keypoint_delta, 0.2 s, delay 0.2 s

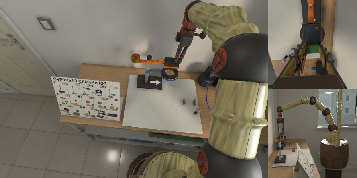R 269 594 581, 1 100 0, 11 0 99, 35. Camera 1729, 0 86 51, 100 0 0

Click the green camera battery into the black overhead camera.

R500504500498500511496501487
